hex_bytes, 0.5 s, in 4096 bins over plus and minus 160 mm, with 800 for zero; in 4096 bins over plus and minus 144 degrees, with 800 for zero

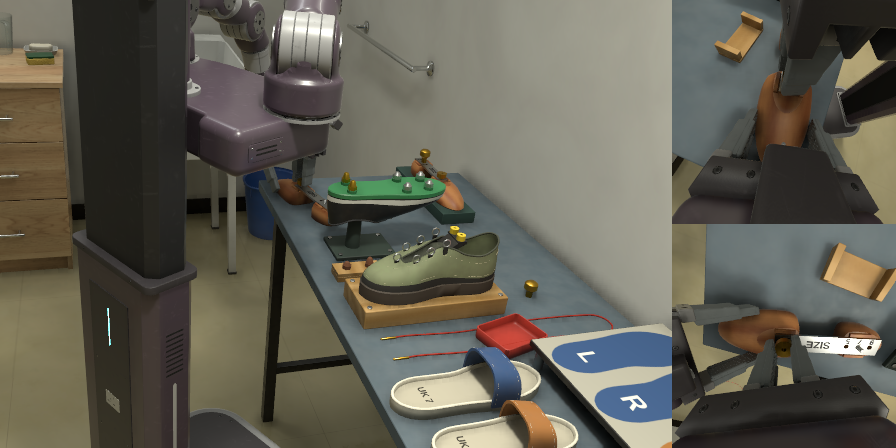R -15 701 1644, 0 100 1, 74 1 -68, 22. L -46 739 1689, 39 70 -60, -83 0 -55, 73. Base. Camera 1563, 4 44 89, 100 -10 0

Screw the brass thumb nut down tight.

800803801803802B8CFFF80080080080080080039C800800800
